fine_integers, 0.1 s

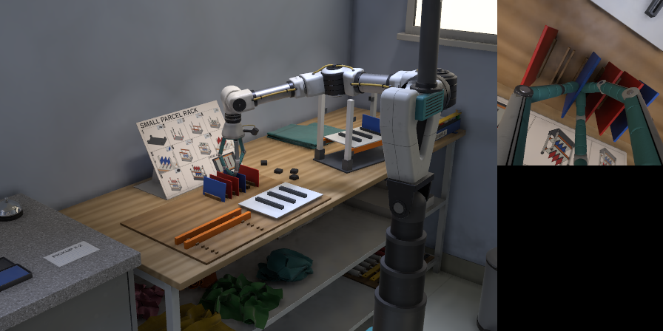R 702 3 73, 0 0 -100, 3 100 0, 0, tips 0 -8 199, 4 4 199, -5 4 199. Base. Camera -752 1661 945, 60 -72 -36, -77 -64 0
70168,319,7288,521,31408,14,46,0,-799,19936,417,392,19908,-471,399,19925,0,0,0

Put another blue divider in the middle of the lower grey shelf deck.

70099,330,7957,520,31407,16,643,0,612,19421,-1024,-628,19198,1035,-584,19192,1,-14,-1
